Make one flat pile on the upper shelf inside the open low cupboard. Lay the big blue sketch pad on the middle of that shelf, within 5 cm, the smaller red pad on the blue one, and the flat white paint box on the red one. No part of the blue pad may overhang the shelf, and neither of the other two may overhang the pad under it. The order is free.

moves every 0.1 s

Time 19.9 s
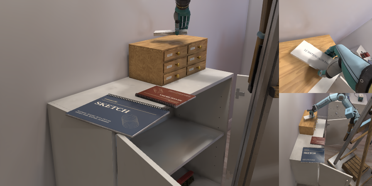C521 R548566636496600501516500599063t515508625i521585625m504587625r488588622l472583609e608461557

R487497439500507500500
R486497434500508500500
R486497432500508500500
R486497431500508500500
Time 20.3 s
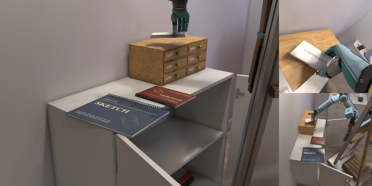C521 R543565615496600501525500597063t515508625i521585625m504587625r488588622l472583609e606458546

R486496431500508500500
R486497431500508500500
R486497431500508500500
R486498431499508500500e494499477
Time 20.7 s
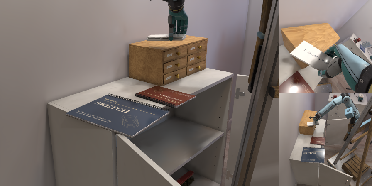C521 R538565592496600502534499594063t515508625i521585625m504587625r488588622l472583609e604456535

R486499432499509500500
R487505433500509499500
R487514435500510500500
R490528441500511500500
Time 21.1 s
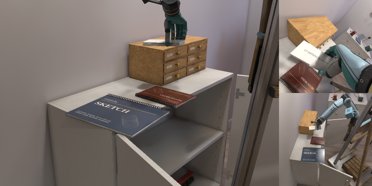C521 R534567571497600502544500590063t515508625i521585625m504587625r488588622l472583609e600457528

R493540449500512500500
R497551460499513500500
R499558469500513500500e464533497
R501563476500512500500e463536501
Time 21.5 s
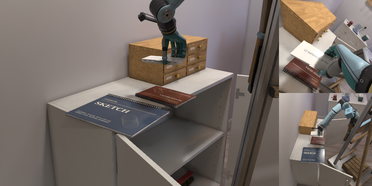C521 R532585557497600503557499582063t515508625i521585625m504587625r488588622l472583609e590465523

R502564480500511500500e464539502
R502560485499508500500e468537505
R502553491499505500500e473534504
R501540496e480526500
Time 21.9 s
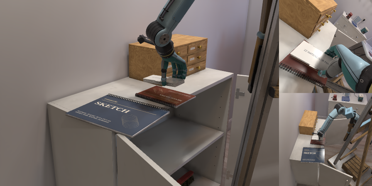C521 R532604553498600502564500577063t515508625i521585625m504587625r488588622l472583609e578478524

R501527498500501501500e487518496
R501514499e493510495
R501506499
hold
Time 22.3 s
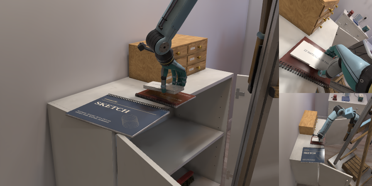C521 R532610553497600502564500576063t515508625i521585625m504587625r488588622l472583609e575482523

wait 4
R501498500
hold
hold
R501502500
R501507500
R501513500
